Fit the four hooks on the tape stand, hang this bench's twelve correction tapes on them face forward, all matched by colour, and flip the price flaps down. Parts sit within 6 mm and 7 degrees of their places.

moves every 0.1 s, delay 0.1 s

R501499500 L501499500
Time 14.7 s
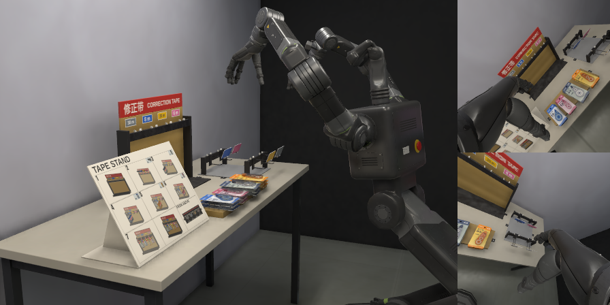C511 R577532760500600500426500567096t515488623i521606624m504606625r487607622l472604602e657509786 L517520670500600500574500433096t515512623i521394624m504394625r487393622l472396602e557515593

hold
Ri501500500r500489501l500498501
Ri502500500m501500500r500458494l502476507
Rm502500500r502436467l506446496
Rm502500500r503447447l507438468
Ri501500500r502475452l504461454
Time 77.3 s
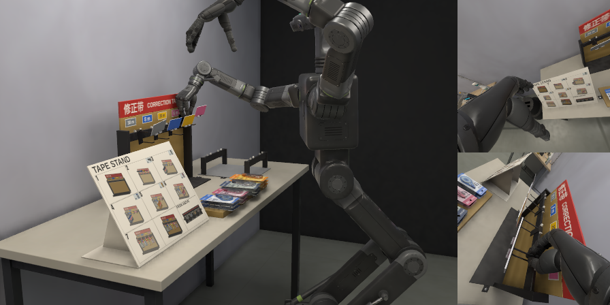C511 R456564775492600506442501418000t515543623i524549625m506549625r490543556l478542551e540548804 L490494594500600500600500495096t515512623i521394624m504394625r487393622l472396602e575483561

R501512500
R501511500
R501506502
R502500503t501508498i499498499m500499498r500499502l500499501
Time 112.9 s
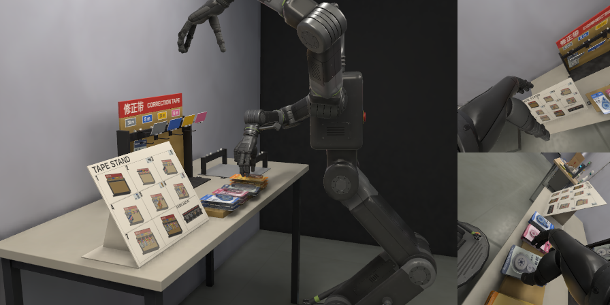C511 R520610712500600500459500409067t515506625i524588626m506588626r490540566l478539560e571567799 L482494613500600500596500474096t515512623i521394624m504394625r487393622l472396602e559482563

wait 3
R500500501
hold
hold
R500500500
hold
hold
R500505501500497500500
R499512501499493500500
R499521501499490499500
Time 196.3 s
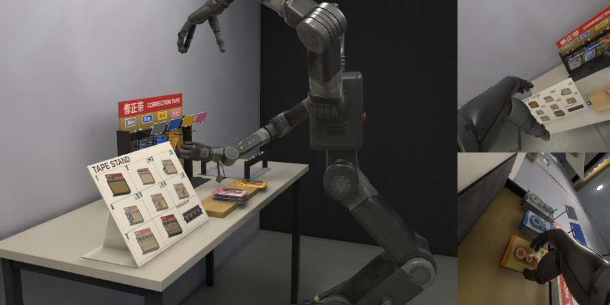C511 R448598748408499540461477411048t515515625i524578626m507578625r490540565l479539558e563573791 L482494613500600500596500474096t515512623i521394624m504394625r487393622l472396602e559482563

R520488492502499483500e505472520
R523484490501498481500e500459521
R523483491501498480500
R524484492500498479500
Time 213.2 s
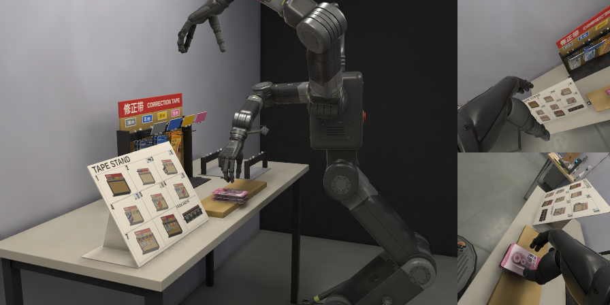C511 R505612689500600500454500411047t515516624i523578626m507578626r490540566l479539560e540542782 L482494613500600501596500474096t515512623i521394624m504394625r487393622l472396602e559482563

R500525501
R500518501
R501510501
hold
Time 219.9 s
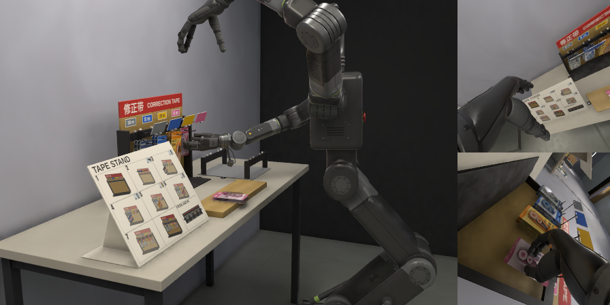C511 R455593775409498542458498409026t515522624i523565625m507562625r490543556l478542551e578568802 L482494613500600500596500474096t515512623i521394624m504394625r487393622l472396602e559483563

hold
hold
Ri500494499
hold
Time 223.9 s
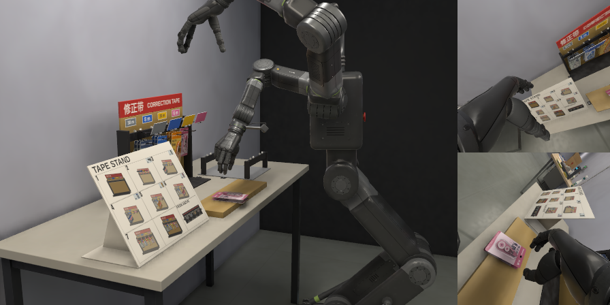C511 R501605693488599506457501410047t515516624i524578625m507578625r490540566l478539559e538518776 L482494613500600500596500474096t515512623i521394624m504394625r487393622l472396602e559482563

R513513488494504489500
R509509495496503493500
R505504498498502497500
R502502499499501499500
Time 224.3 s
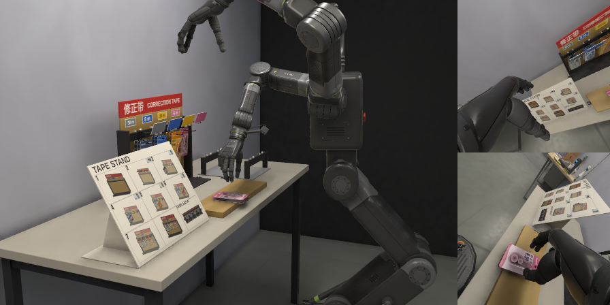C511 R505609689500600500453500412047t515515624i524578625m507578625r490540566l478539559e536521775 L482494613500600500596500474096t515512623i521394624m504394625r487393622l472396602e559482563

R501500500
hold
hold
hold
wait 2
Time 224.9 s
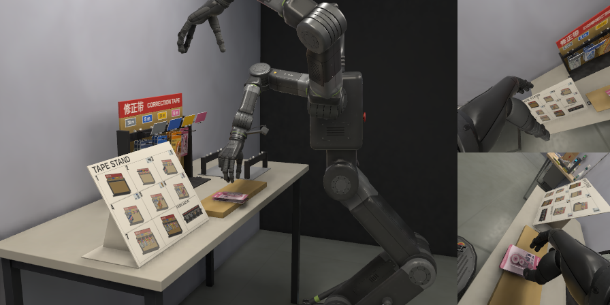C511 R505610689500600500453500412047t515515624i524578625m507578625r490540566l478539559e536521775 L482494613500600501596500474096t515512623i521394624m504394625r487393622l472396602e559482563

R500507501500498500500
R500516501500496500500
R500524500500496500500
R499527500500496500500
R499525500500497500500
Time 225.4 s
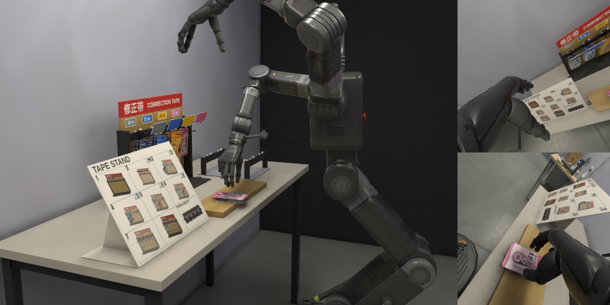C511 R505617688500600500457500410047t515516624i524578625m507578625r490540566l478539559e534526773 L482494613500600500596500474096t515512623i521394624m504394625r487393622l472396602e559482563

R500519501
R501510501
hold
hold
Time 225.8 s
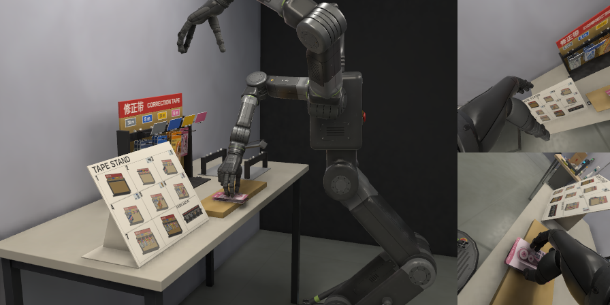C511 R505624688500600500459500409047t515516624i524578625m507578625r490540566l478539559e533531772 L482494613500600500596500474096t515512623i521394624m504394625r487393622l472396602e559482563

Rt500503500i500498500m499497500
Rt500505500i500496500m499495500
Ri500496500
Rt500505500i500496500m500495500
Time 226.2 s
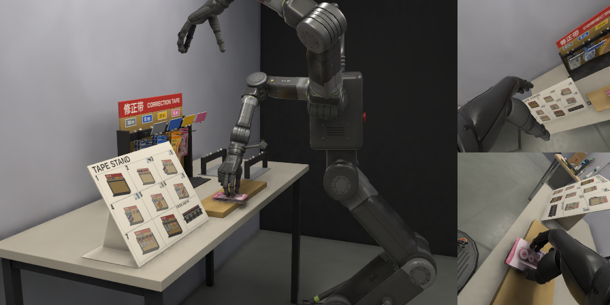C511 R505624688500600500459500409041t515519624i524575625m506574625r490540566l478539559e533531772 L482494613500600500596500474096t515512623i521394624m504394625r487393622l472396602e559482563

Rt500504500i500496500m500495500
Rt500504500i500496500m500495500
Rt500504500i500496500m500495500
Rt500504500i500496500m500495500
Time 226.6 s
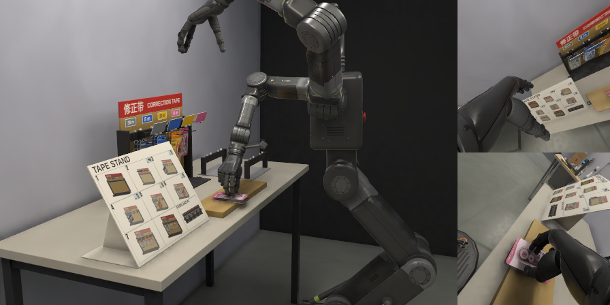C511 R505624688500600500459500409031t515523624i524570625m506568625r490540566l478539559e533531772 L482494613500600500596500474096t515512623i521394624m504394625r487393622l472396602e559482563

Rt500501500i500496500m500495500
Rt500503499i500499500m500499499
Rt501510497i499497499m500497498r500500498l501500499
Rt502518495i499495498m500495497r500500497l501500497
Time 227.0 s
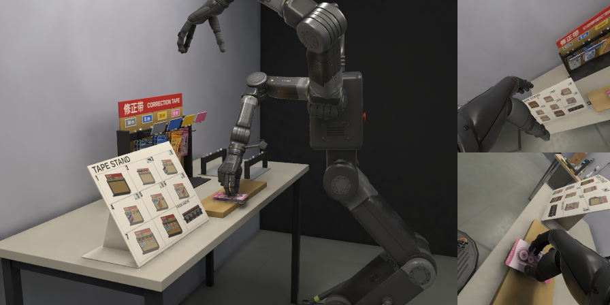C511 R505624688500600500459500409029t515523624i524568625m506566625r490540566l478539559e533531772 L482494613500600501596500474096t515512623i521394624m504394625r487393622l472396602e559482563

R500497501t501518495i499493498m500493497
R500486501t501516496i499492498m500492497r500500497
R500473501r500500497l500500498e502473499
R500461505500500503500l500500498e507466504
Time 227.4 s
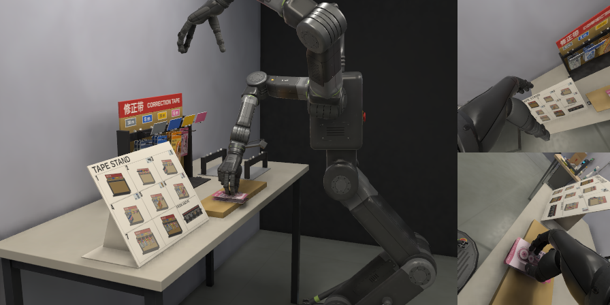C511 R505620689500600500459500409027t515526624i524569625m506567625r490540562l479540556e534526772 L482494613500600500596500474096t515512623i521394624m504394625r487393622l472396602e559482563

R499459512502500506500r500500497l500500498
R496466524504501511500l500501498
R493477535506501515500r500501497l500501498
R491485541506501518500
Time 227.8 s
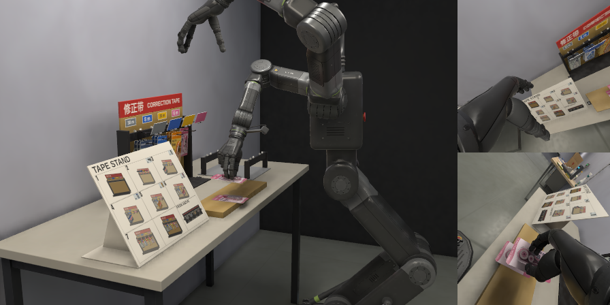C511 R503606695489599504458499409027t515526624i524568625m506566625r490540559l479540554e541518781 L482494613500600501596500474096t515512623i521394624m504394625r487393622l472396602e559482563

R491488542507501519500l500501498
R491490542507502519500r499501498
R491490541507502519500
R491491541507502519500
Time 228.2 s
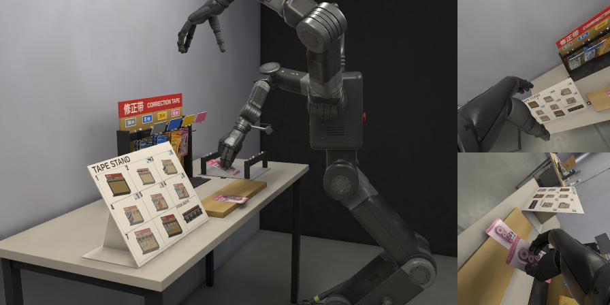C511 R498601713463592514457496410027t515526624i524568625m506566625r490541557l478541552e553523795 L482494613500600501596500474096t515512623i521394624m504394625r487393622l472396602e559482563

R491491541508501519500r500502499
R491491543508501520500e534514523
R491491542507501520500
R490491542507502519500
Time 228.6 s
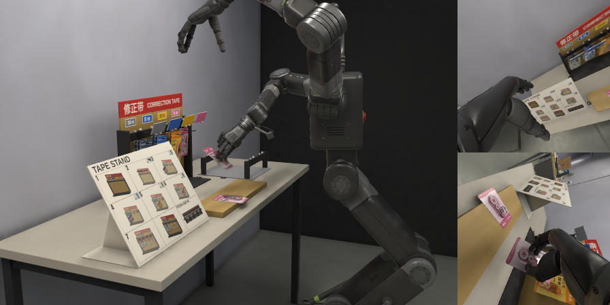C511 R493597730440577524457494410027t515526624i524568625m506566625r490543556l478541551e567529805 L482494613500600501596500474096t515512623i521394624m504394625r487393622l472396602e559482563

R490492541507502519500
R489491542507501520500
R489492542507501520500
R488492542507502519500
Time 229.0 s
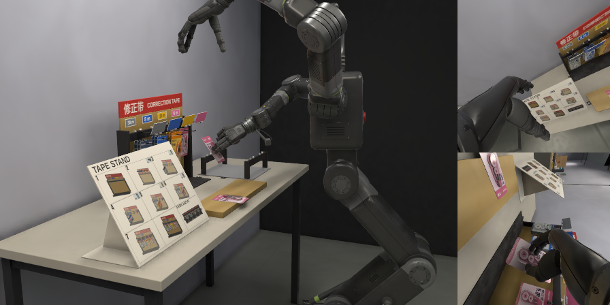C511 R488592747423555531457491410027t515526624i524568625m506566625r490543556l478541551e583538811 L482494613500600501596500474096t515512623i521394624m504394625r487393622l472396602e559482563

R486494540508502519500
R479498536508501520500e513521501
R475503529508501519500
R475506519506500515500
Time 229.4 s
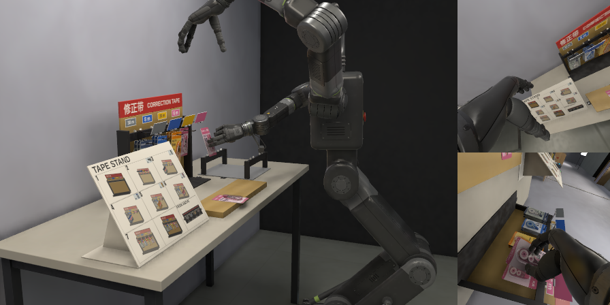C511 R481590763412529538458489410027t515526624i524568625m506566625r490543556l478541551e589547812 L483494613500600500596500474096t515512623i521394624m504394625r487393622l472396602e559483563

R479506512505500511500
R487504506503500507500
R493502503
hold
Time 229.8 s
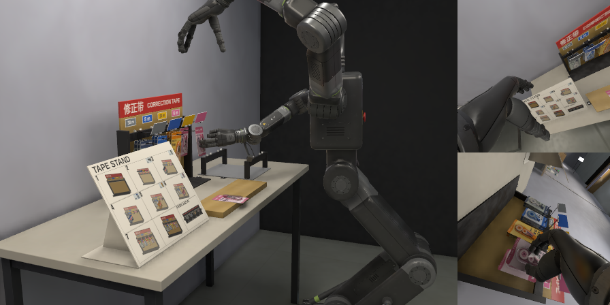C511 R474592768409515540459488410027t515526624i524568625m506566625r490543556l478541551e586552810 L482494613500600500596500474096t515512623i521394624m504394625r487393622l472396602e559483563

hold
R500499500
hold
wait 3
R494501503501500501500
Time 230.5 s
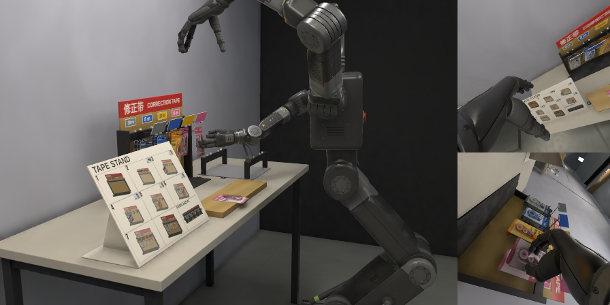C511 R473592768409515540459488410027t515526624i524568625m506566625r490543556l478541551e586552810 L482494613500600500596500474096t515512623i521394624m504394625r487393622l472396602e559482563

R489502505
R487503505501501502500
R489503505502501503500
R488503506502501505500
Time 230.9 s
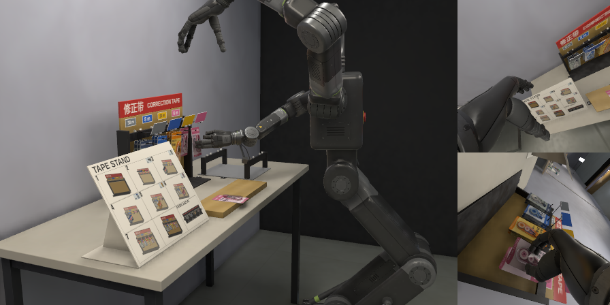C511 R469593770409511541458489410027t515526624i524568625m506566625r490543556l478541551e583554809 L482494613500600500596500474096t515512623i521394624m504394625r487393622l472396602e559483563

R486503507502500506500
R483502507503500507500e486508493
R482502509504500507500e485506493
R483501508503500507500e486505493
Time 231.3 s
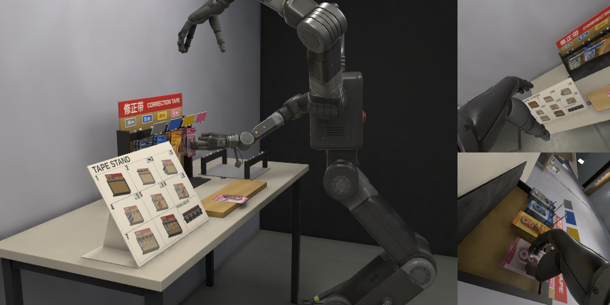C511 R462594773409501541459489409027t515526624i524568625m506566625r490543556l478541551e578557806 L482494613500600500596500474096t515512623i521394624m504394625r487393622l472396602e559482563

R487501506502500505500
R492500503501501503500t500515496
R496500502501501502500
hold
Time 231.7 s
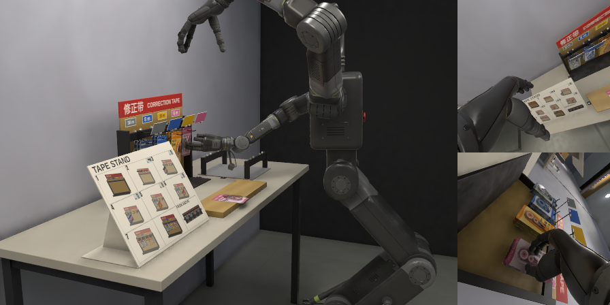C511 R458594774409495542459489409027t515526624i524568625m506567625r490543556l478541551e574559804 L482494613500600500596500474096t515512623i521394624m504394625r487393622l472396602e559482563

R500499501
hold
hold
R500500500
R500501500t501511498i500494499m499494498
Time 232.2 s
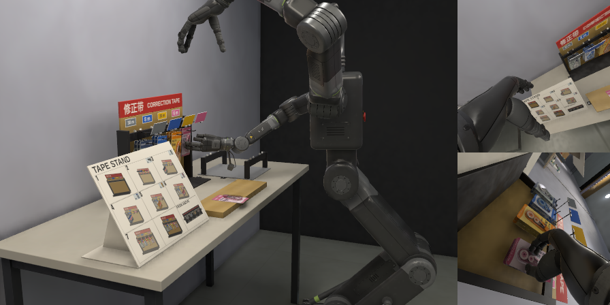C511 R458594775409495542459489409027t515526624i524568625m506567625r490543556l478541551e574559804 L482494613500600500596500474096t515512623i521394624m504394625r487393622l472396602e559482563

Rt500504500i500498500m500498500
Rt500499500i500501500m500501500
Ri500502500
Rt500499500i500502500m500502500
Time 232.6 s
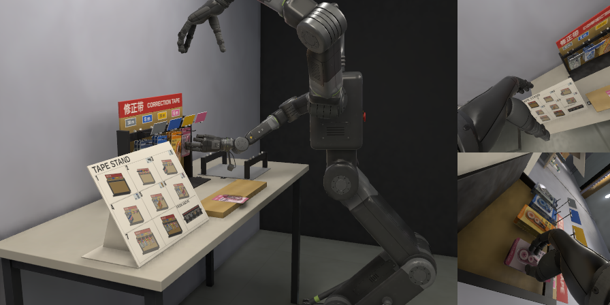C511 R458594775409495542459489409030t515524624i524570625m506568625r490543556l478541551e574559804 L482494613500600500596500474096t515512623i521394624m504394625r487393622l472396602e559482563

Rt500498500i500503500m500503500
Rt500494500i500506500m500508500r500499501l500499501
Ri500505500r500499502l500499504
Rr500498506l500499503
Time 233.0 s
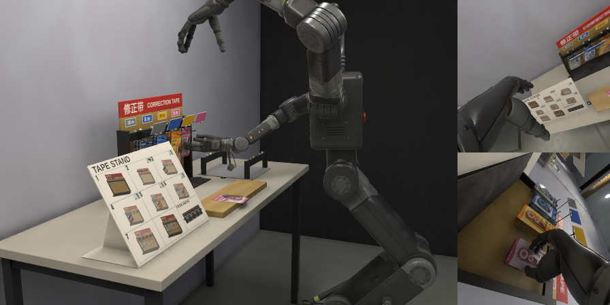C511 R458594775409495542459489409040t514520624i524575625m506575625r490542557l478541552e574559804 L482494613500600500596500474096t515512623i521394624m504394625r487393622l472396602e559482563

Rr500499504l501499506
R501499500t501497500i500502500m500502500r500497504l501499504
R505497498499500496500r500498503l501499504
R511495496499499492500r500499503
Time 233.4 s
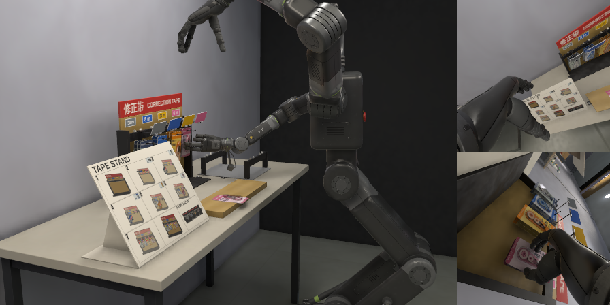C511 R458594774409497542459489409046t515516624i524577625m506577625r490539562l479539558e575559805 L482494613500600500596500474096t515512623i521394624m504394625r487393622l472396602e559482563

R517491494498499487500r500500502
R521488492497499483500r500500502l500500501
R523483490496499481500r500500502
R523482488496499481500r500501501
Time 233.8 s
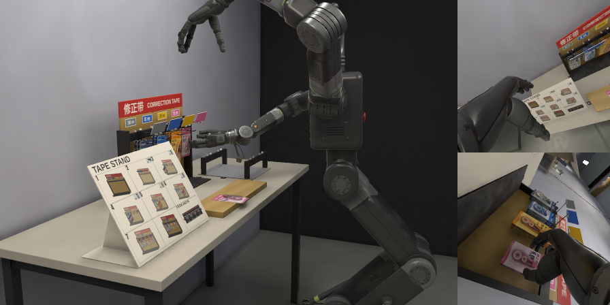C511 R466591771410518540458495409047t515516624i524577625m506578625r490539565l479539560e581550809 L482494613500600500596500474096t515512623i521394624m504394625r487393622l472396602e559482563

R522484485496499481500r500501501
R521487481495499481500
R519494474494499481500e488455497
R518501466493500482500e479459492
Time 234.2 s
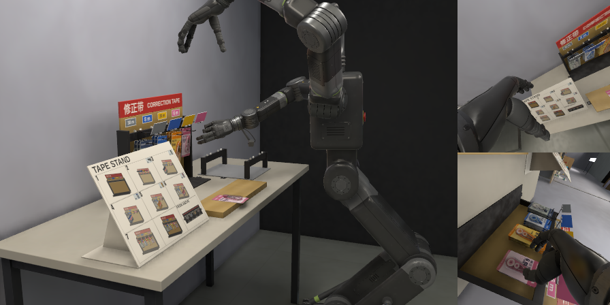C511 R475586763417543536459499409047t515516624i524577625m506578625r490540566l479539560e581532810 L482494613500600500596500474096t515512623i521394624m504394625r487393622l472396602e559482563

R517507459493500482500e472466488
R516510454492500481500
R515511451492500482500
R515513451492501482500
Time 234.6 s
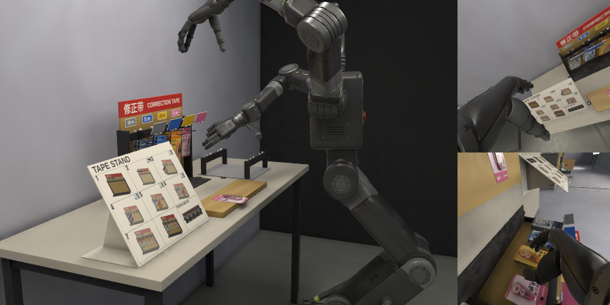C511 R482591744431565531459500409047t515516624i524577625m506578625r490540566l479539560e569521804 L482494613500600500596500474096t515512623i521394624m504394625r487393622l472396602e559482563

R515513450492500482500
R515513451492500482500
R515513451492500482500
R515512451492500482500e466486466
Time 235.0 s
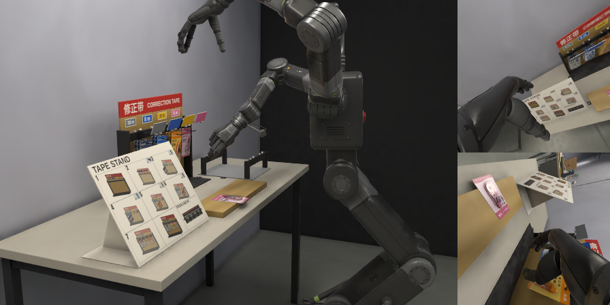C511 R489598724450584523459500409047t515516624i524577625m506578625r490540566l479539560e554515794 L482494613500600500596500474096t515512623i521394624m504394625r487393622l472396602e559482563

R515512452492500483500e468487464
R515513452492500483500e470492464
R515513452492500483500
R515514455492500483500
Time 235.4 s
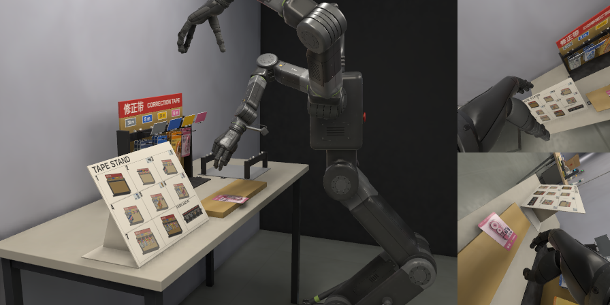C511 R496604703472595513459500409047t515516624i524577625m506578625r490540566l479539560e541511779 L482494613500600500596500474096t515512623i521394624m504394625r487393622l472396602e559482563

R516516462491502483500
R517517470492504483500
R515515481493504487500
R511511491495504491500
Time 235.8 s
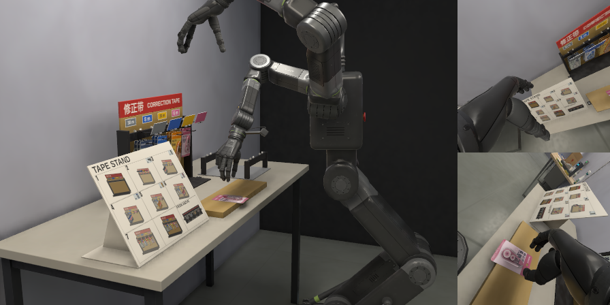C511 R503610689494600503455500410047t515516624i524577625m506578625r490540566l479539560e534513768 L482494613500600500596500474096t515512623i521394624m504394625r487393622l472396602e559482563

R507507497497503495500
R504504499498501497500
hold
R501500500
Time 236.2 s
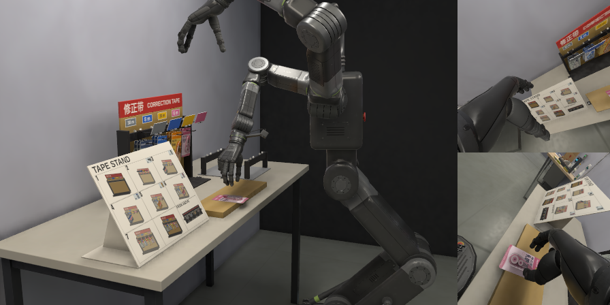C511 R505613688500600500453500412047t515516624i524577625m506578625r490540566l479539560e533515768 L482494613500600500596500474096t515512623i521394624m504394625r487393622l472396602e559482563

hold
hold
hold
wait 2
R501507502
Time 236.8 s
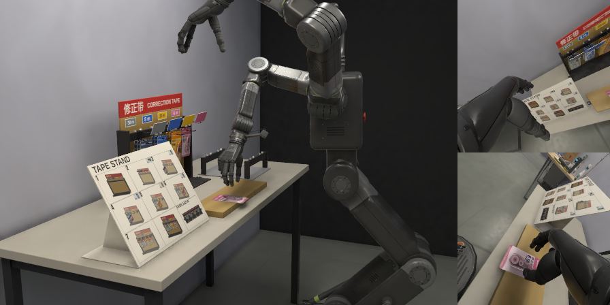C511 R505613688500600500453500412047t515516624i524577625m506578625r490540566l479539560e533515768 L482494613500600501596500474096t515512623i521394624m504394625r487393622l472396602e559482563

R500516502
R500524502500499500500
R500527502500498500500
R501525502
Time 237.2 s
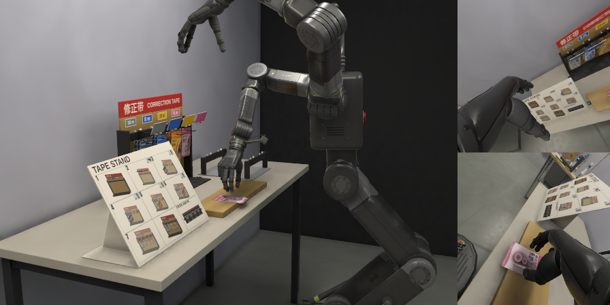C511 R505622689500600500454500411047t515516624i524577625m506578625r490540566l479539560e532524769 L482494613500600500596500474096t515512623i521394624m504394625r487393622l472396602e559482563

R501519501
R500510501
hold
hold
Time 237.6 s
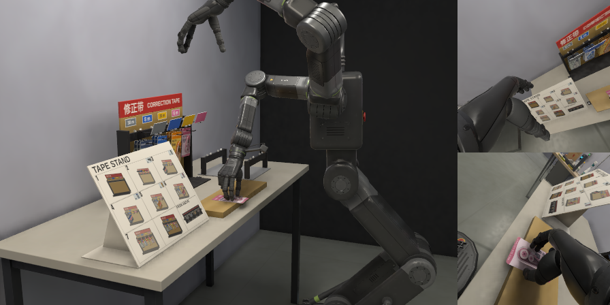C511 R505627689500600500455500411047t515516624i524577625m506578625r490540566l479539560e532529769 L482494613500600500596500474096t515512623i521394624m504394625r487393622l472396602e559482563

Rt500502500i500498500m500498500
Rt500505500i500495500m500495500
hold
Rt500504500i500495500m500496500
Rt500503500i500495500m500496500
